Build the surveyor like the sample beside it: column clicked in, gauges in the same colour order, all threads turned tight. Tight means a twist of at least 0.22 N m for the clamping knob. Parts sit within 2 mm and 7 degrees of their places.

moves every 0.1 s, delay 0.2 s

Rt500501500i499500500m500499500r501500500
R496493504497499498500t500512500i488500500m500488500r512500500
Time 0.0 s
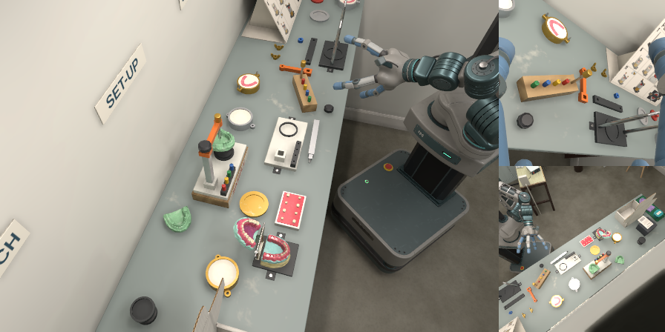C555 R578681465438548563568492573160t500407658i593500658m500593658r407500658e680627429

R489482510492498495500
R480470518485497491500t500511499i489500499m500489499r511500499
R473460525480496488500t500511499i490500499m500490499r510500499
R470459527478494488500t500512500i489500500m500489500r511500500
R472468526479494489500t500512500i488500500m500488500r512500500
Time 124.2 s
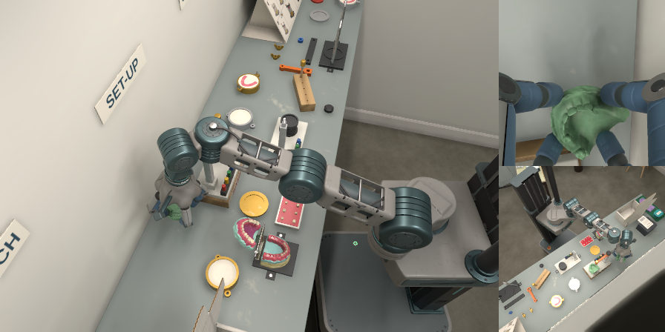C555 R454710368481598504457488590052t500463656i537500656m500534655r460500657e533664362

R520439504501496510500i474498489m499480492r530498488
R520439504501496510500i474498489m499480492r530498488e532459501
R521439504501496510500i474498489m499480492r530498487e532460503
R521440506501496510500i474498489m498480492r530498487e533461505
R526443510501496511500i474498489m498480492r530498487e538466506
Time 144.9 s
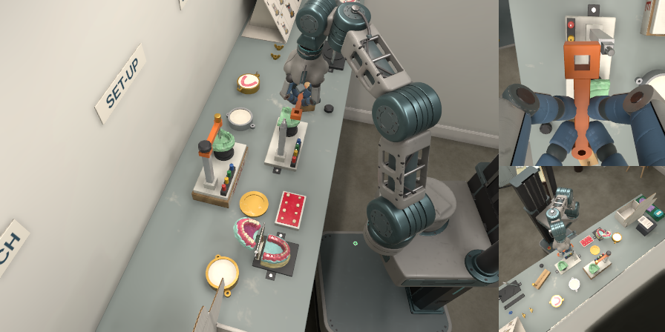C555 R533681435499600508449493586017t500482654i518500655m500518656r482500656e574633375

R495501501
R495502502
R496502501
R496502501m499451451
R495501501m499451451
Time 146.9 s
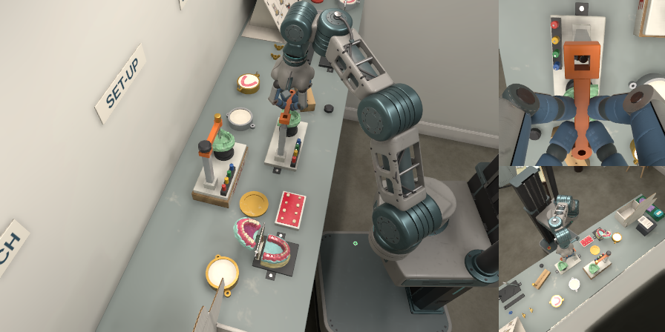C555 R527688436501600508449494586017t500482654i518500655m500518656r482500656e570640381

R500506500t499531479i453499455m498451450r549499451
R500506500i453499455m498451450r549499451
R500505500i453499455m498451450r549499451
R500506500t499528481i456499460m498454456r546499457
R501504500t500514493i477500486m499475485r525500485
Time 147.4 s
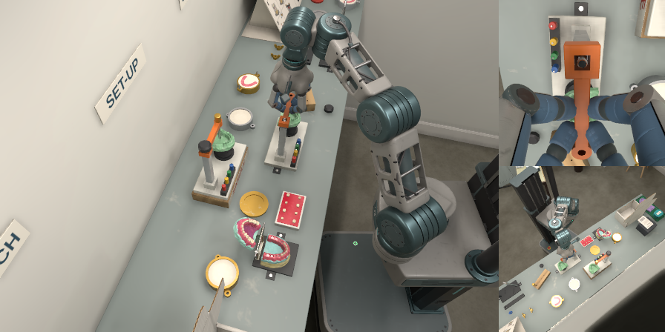C555 R527691436500600508449494586017t500482655i518500655m500518656r482500656e570642382

Rt500499500i501500500m500501500r499500500
Rt500498500i502500500m500502500r498500500
R500500500t500496500i504500500m500504500r496500500
Rt500493501i506500500m500508500r493500500
Rt500491501i508500500m500509500r492500500
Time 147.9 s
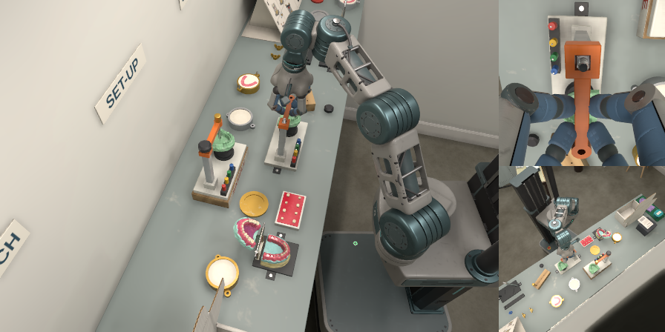C555 R527692436500600508449494586023t500479655i521500656m500521657r479500657e571643382

Rt500494502i507500502m500507501r493500501
Ri504500501m500503501r497500501
Rt500500501i501500501
hold
hold
R500487500
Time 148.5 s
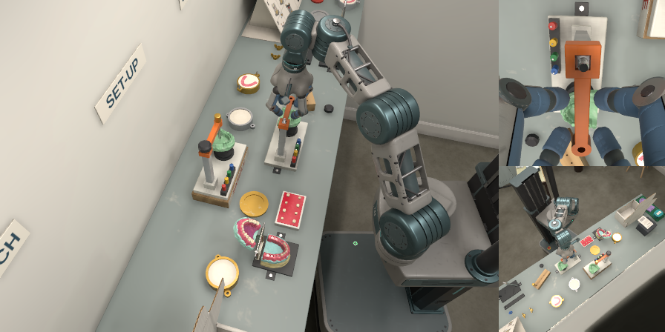C555 R527692436501600508449494586040t500471657i529500657m500530658r471500657e571643382

R500473500
R500465500
R500463501t500495500i505500500m500505500r495500500
R502463503
R505466504501499501500
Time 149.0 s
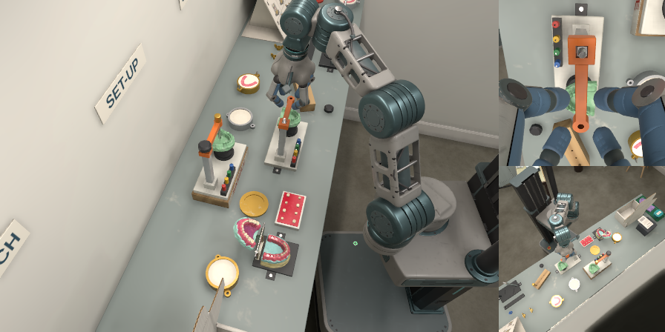C555 R527679436500600508449493586042t500470658i530500657m500531658r470500657e569633379

R506476504503497503500
R505486503504494506500
R504492504505493507500
R505493504506493507500
R506493505506493506500
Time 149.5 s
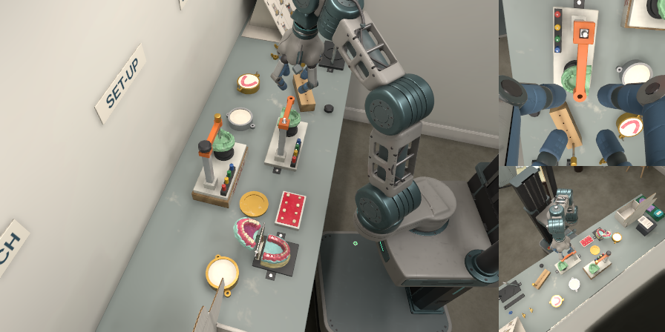C555 R529667439492599513443485581050t500466658i534500657m500535658r466500657e572629375

R507492506506493506500
R511494510507492507500
R515497512509490507500
R516499512510489507500
R517498514510488506500
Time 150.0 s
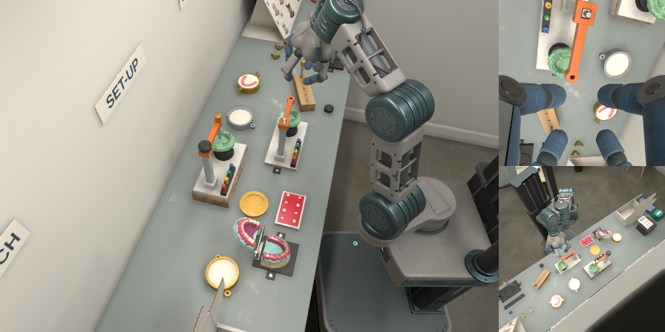C555 R534663444474594524434465567050t500466658i534500657m500535658r466500657e570632374

R524498522512478498500
R532498531516466487500
R538503537518459480500
R541509539518457478500
R536519535513463481500
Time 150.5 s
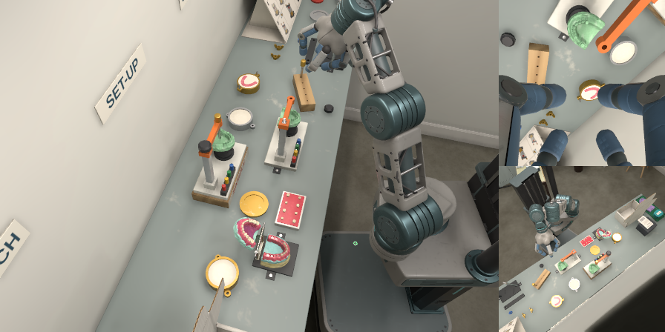C555 R550663458473591532406468512050t500466658i534500657m500535658r466500657e573640383

R529529528507471484500
R520537521500479486500
R515539516494487489500
R511541512492492491500
R508542510492493492500
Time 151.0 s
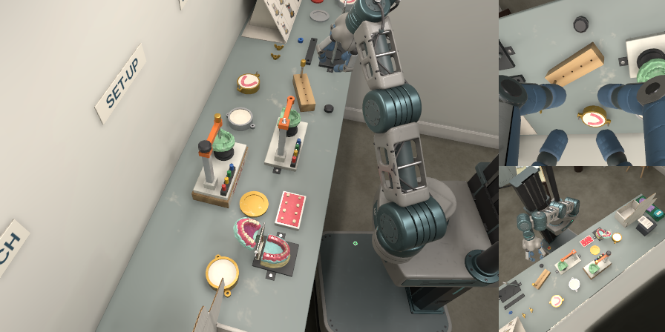C555 R562678470483595526405491470050t500466658i534500657m500535658r466500657e577650395

R507543508492493492500
R507543508492493493500
R506543507492493494500
R506542507492493494500
R505539506493494494500
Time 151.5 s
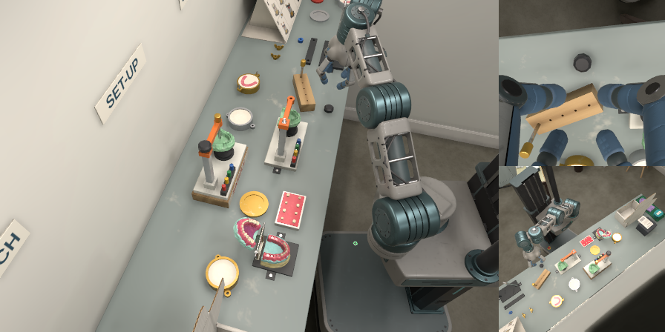C555 R567701474494599509409498458050t500466658i534500657m500535658r466500657e575656402

R504534505494495495500
R503521503496497498500
hold
R501500500
hold
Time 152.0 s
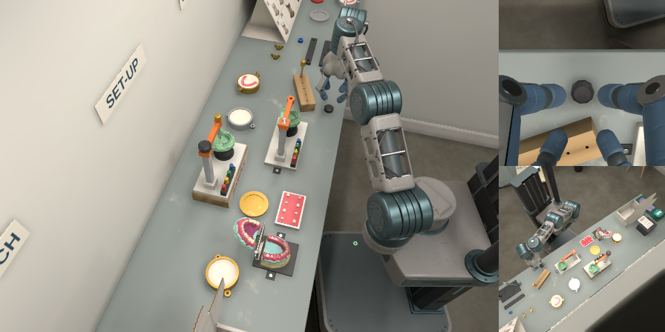C555 R569716476500600499413499451050t500466658i534500657m500535658r466500657e574660408

R500501500
R499510500
R498521500
R498528500
R498529500
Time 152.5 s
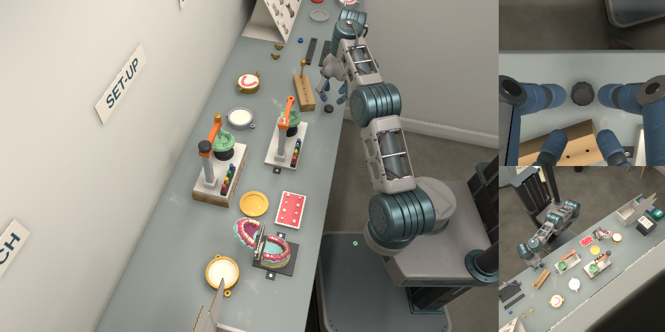C555 R569720476500600500413499451050t500466658i534500657m500535658r466500657e574664408

R499526500
R499520500
R500513500
R500507500t500504500i497500500m500496500r504500500
R500503500t500512500i488500500m500488500r512500500
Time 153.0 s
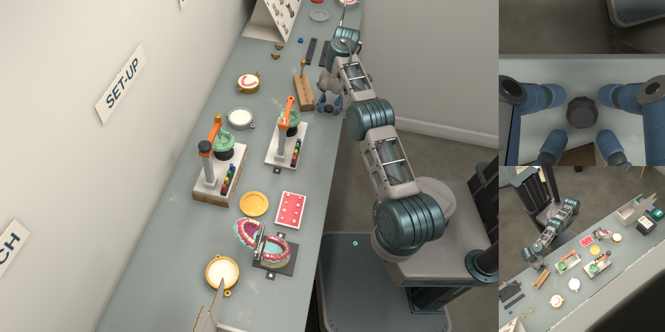C555 R568732476500600500413499451050t500466658i534500657m500535658r466500657e575676408

Rt500512500m500488500r512500500
Rt500503499i496500499m500496499r503500499
R500500500t500510495i485500493m500484493r515500493
Rt500520489i471500483m500470483r529500483
Rt500528484i460500473m500459472r540500473
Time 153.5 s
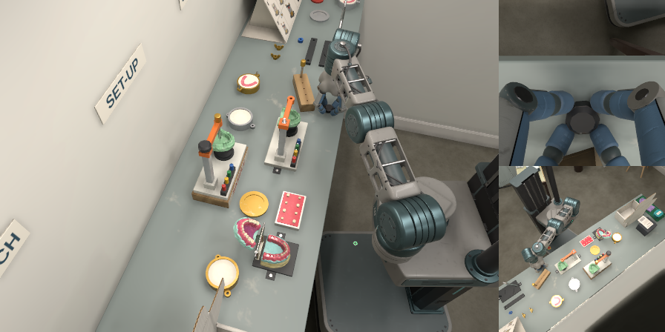C555 R568733476500600500413499451028t500477656i524500656m500524657r476500656e575677408

Rt500526485m500461473
Ri462500474
hold
hold
R500487500
R500473500
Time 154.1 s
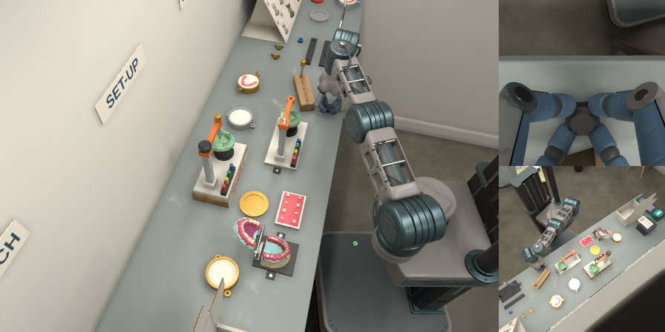C555 R568733476500600500413499451025t500479656i522500656m500522656r478500656e575677408

R500465500
R500463500
R500462500
R500462500
R500462500
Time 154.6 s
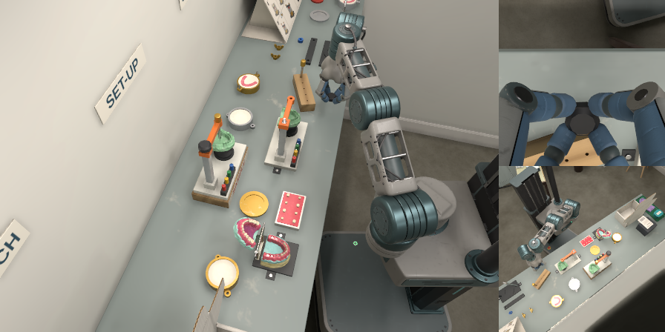C555 R568715476500600500413500451025t500479656i522500656m500522656r478500656e574660407

R500461500
R500461501
R500463501
R500469500
R501475500500500500500e505473500
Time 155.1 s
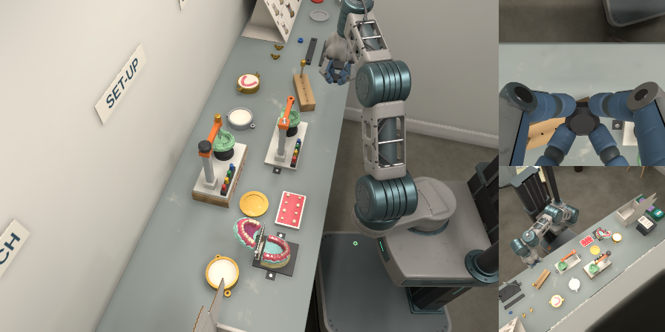C555 R568695476500600500413500451025t500479656i522500656m500522656r478500656e573639406

R500478501e510476502
R500479502e520481504
R501476501e528488506
R502472499e522495507
R502468499e510499508
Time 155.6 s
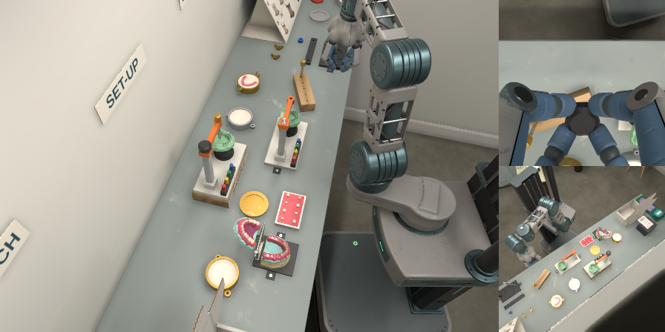C555 R568682476500600500413500451025t500479656i522500656m500522656r478500656e582628406

R498466498
R497466493502497502500
R497468484510491507500
R495473477516487510500
R495482476517487509500
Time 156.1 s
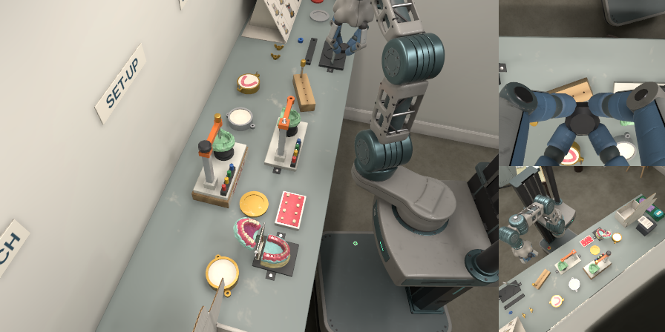C555 R567666473495600507416500446025t500479656i522500656m500522656r478500656e586627403

R496491480516489507500
R497495481515490506500
R492495474516485505500
R483495465518477503500
R473496459517467499500
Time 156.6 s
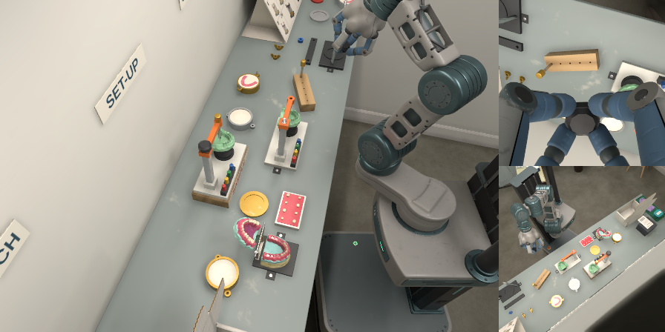C555 R564660462477591534430509429025t500479656i522500656m500522656r478500656e607631388

R465496456513458493500e513515475
R462498458512454488500e505510482
R460501458512452488500e508506494
R460503460509455487500e501498506
R462507465504462484500e484488511
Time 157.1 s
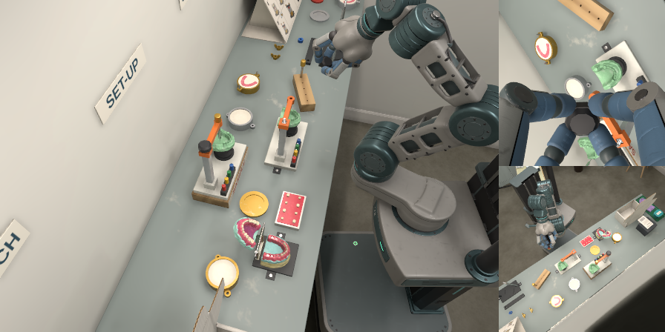C555 R545659440462586534499536407025t500479656i522500656m500522656r478500656e616639377

R463510471497469480500t500525486m500461472e467479519
R467514478491476476500e454475532
R470516484488479474500e450478543
R476517490487481475500e449485544
R483521493489487482500
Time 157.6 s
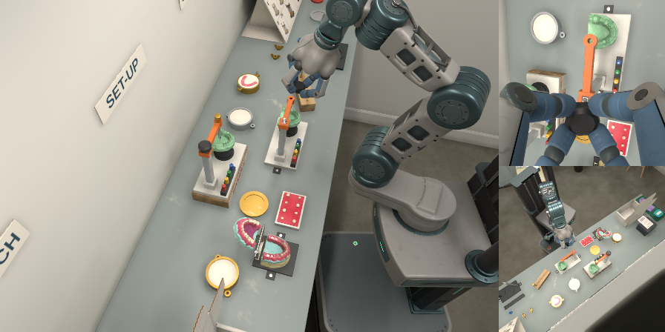C555 R528665425485598510559518421025t500479656i522500656m500522656r478500656e597629387

R489526494495494492500
R496521496
R499510498
hold
hold
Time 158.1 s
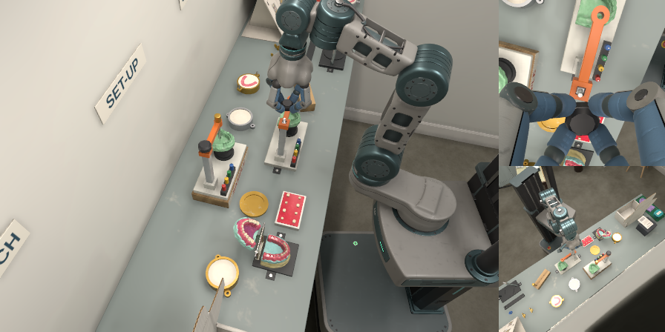C555 R523675422500600500570500428025t500479656i522500656m500522656r478500656e587627394

hold
R501501501
R500504501
R500505500
R500505500
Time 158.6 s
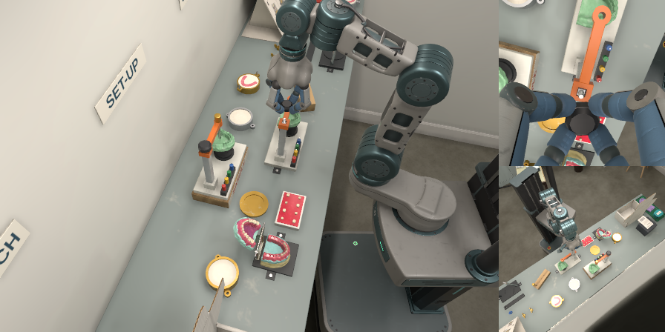C555 R523675422500600500570500428025t500479656i522500656m500522656r478500656e588627394

R500505500
R500506500
R499506500
R499506500
R500506500
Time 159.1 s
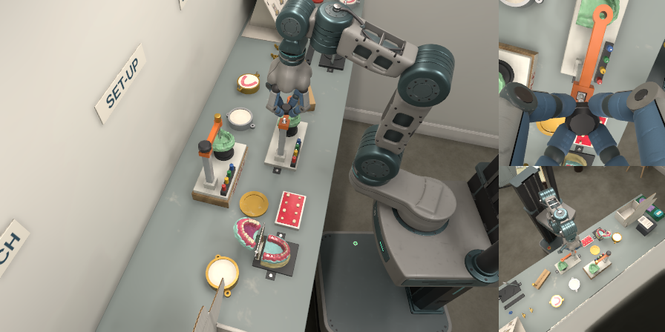C555 R523678422500600500570500428025t500479656i522500656m500522656r478500656e588627394

R501505500
R500505500
R500506500
R500506500
R500505500
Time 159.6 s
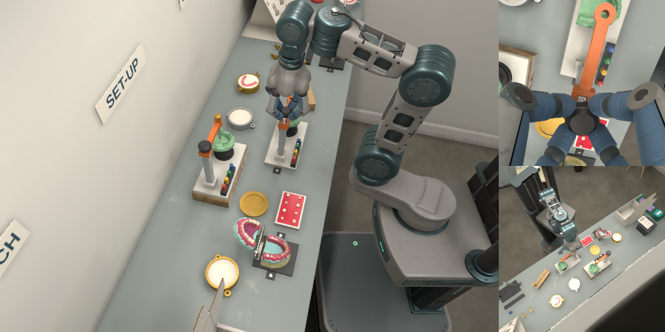C555 R523682422500600500570500428025t500479656i522500656m500522656r478500656e589627394

R500505500
R499506500
R500506500
R500506500
R500505500
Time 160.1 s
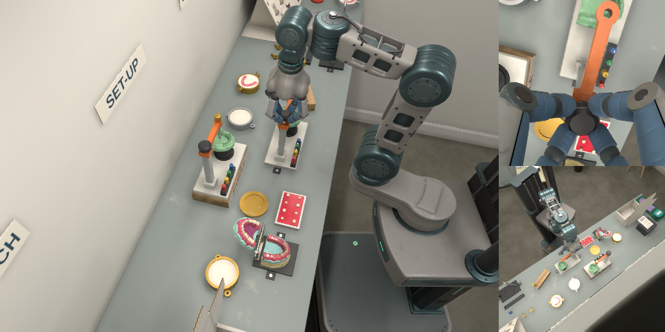C555 R523685422500600500570500428025t500479656i522500656m500522656r478500656e589627394

R500505500
R500504500
hold
R500500500
hold
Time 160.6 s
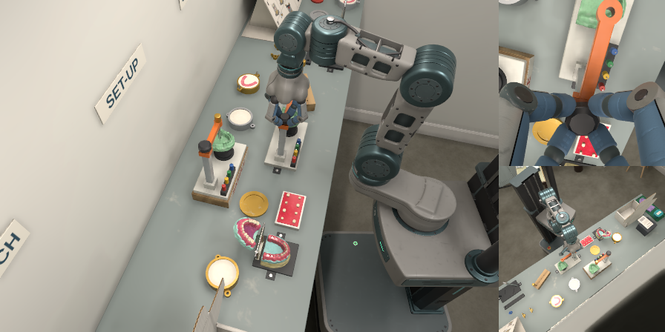C555 R523687422500600500570500428025t500479656i522500656m500522656r478500656e589627394

hold
R500500500500515500500
R500500500500538500500
R500500500500554500500
R500500500500558500500
R500500500500559500500
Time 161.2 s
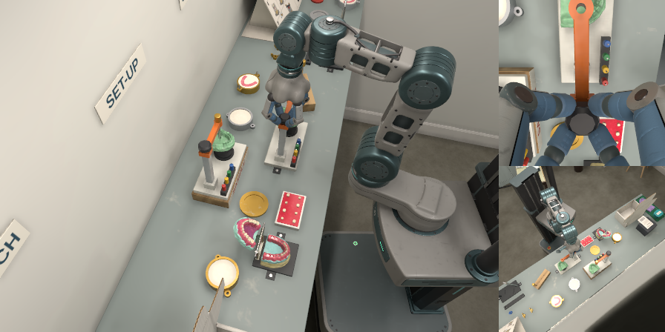C555 R523687422500600500530500405025t500479656i522500656m500522656r478500656e588627391

R500500500500559500500
R500500500500559500500
R500500500500559500500
R500500500500559500500
R499500500500559500500
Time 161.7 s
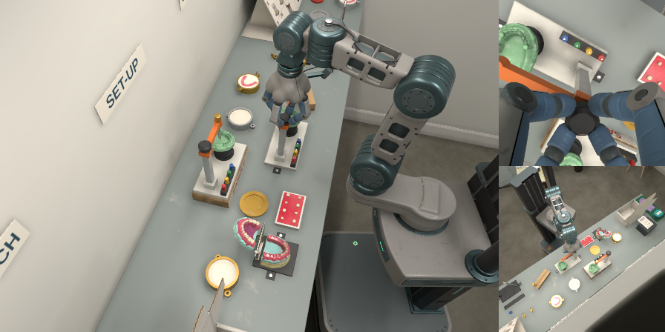C555 R523687422500600500429500430024t500479656i522500656m500522656r478500656e584627385

R499500500500559500500
R500500500500559500500
R500500500500559500500
R500500500500558500500
R500500500500558500500
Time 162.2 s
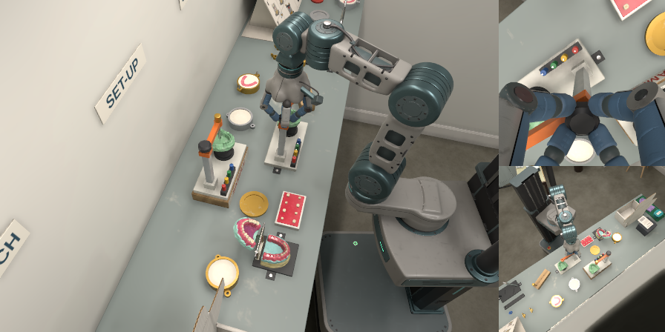C555 R523687422500600500405500531025t500479656i522500656m500522656r478500656e581627380

R500500501500559500500
R500500500500559500500
R500500500500559501500
R500500501500559501500
R500500501500559500500
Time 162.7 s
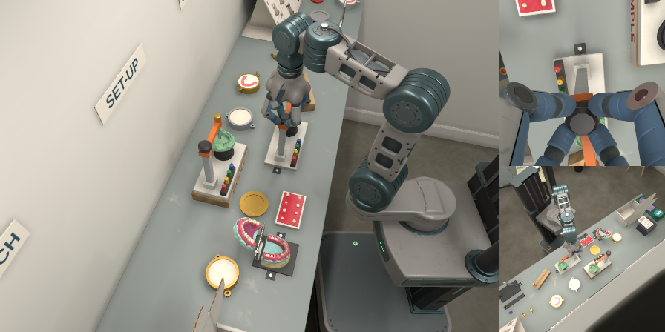C555 R523687422500600500483500599025t500479656i522500656m500522656r478500656e578627376

R500500501500559500500
R500500500500559500500
R500500500500558501500
R500500500500558501500
R500500500500559501500
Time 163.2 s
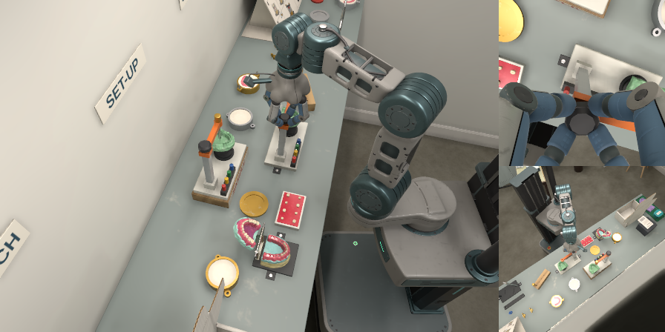C555 R523687422500600500579500561025t500479656i522500656m500522656r478500656e575627373

R500500500500559500500t500523487i464501476m501462474r536501476
R500500500500547500500t500512495i481500491m500480490r519500491
R500500500500527500500t500499500i501500500m500501500r499500500
R500500500500511500500t500498500i502500500m500502500r498500500
R500501500t500496500i504500500m500504500r496500500
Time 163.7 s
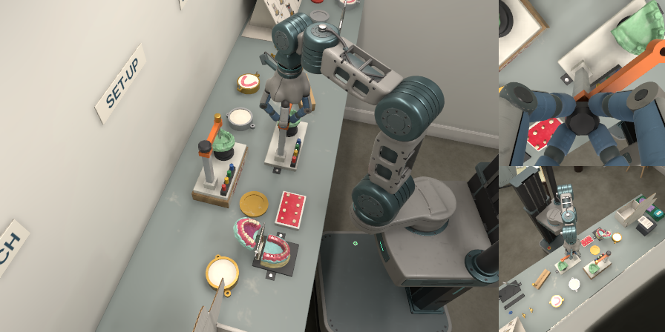C555 R523687422500600500597500476028t500477656i524500657m500524657r476500657e574628372

Rt500493500i507500500m500507500r493500500
Rt500491501i509500501m500508501r492500501
Rt500494501i506500501
hold
R500500500500483501500m500501500
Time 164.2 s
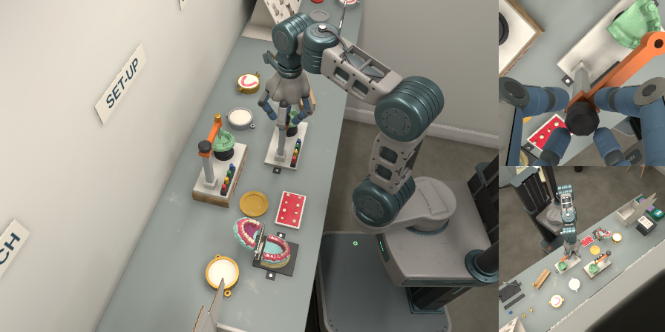C555 R523687422500600500597500475045t500468657i532500657m500532657r469500657e574628372

R500499500500460501500
R501499501500446500500
R500500501500442500500
R500500500500442500500
R500500500500442500500
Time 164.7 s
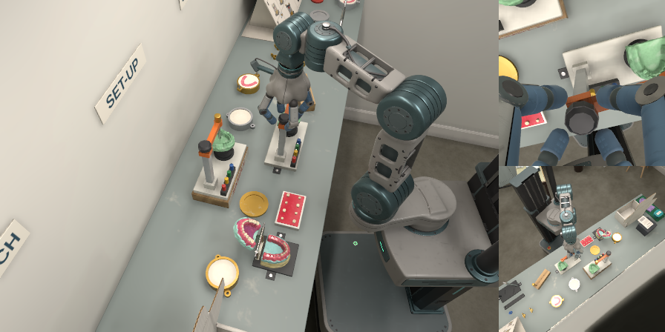C555 R523687422500600500584500554046t500467657i533500657m500533657r468500657e575627373

R500500500500442499500
R500500500500442500500
R500500500500442500500
R500500500500442500500
R500500500500442500500
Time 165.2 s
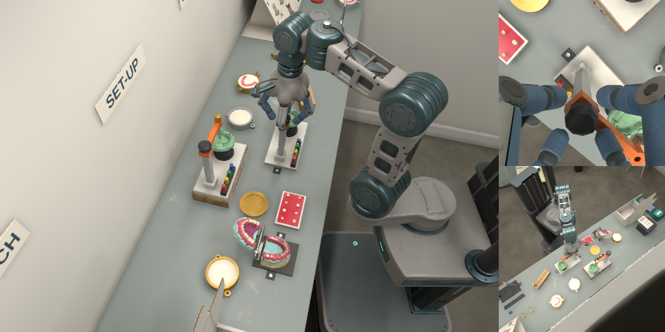C555 R523687422500600500504500600046t500467657i533500657m500533657r467500657e577627375

R500500500500442500500
R500500501501442500500
R500500501501442500500
R500500500500442500500
R500500500500442499500
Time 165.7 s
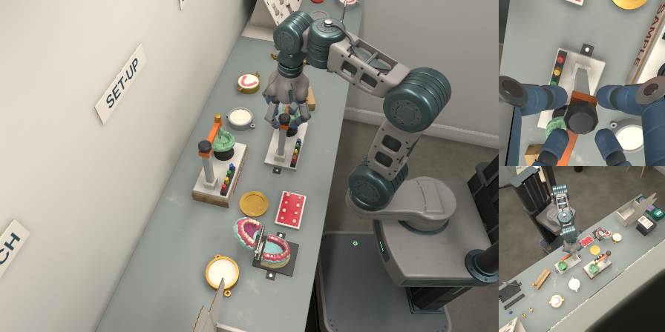C555 R523687422499600500414499550046t500467657i533500657m500533657r467500657e580627377

R500500500500442500500
R500500500500442500500
R500500500500442500500
R500500500501442500500
R500500500501442500500
